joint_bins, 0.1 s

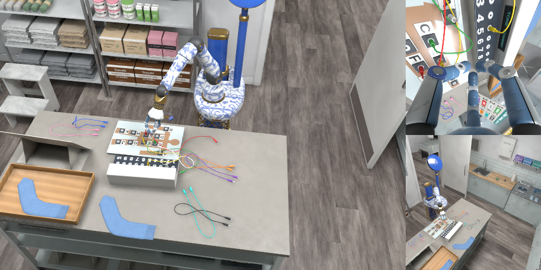R joints 51 19 16 105 4 24 -4, 525 -319 184, 49 -22 -84, 66 -53 53, 10, tips 0 -13 147, 11 7 146, -12 6 146. Torso joints 531. Base. Camera 1872 105 1796, -64 -6 -76, -11 99 1

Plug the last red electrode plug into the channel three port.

116 145 128 96 115 157 142 21 128 128 128 128 128 128 128 128 128 128 128 128 128
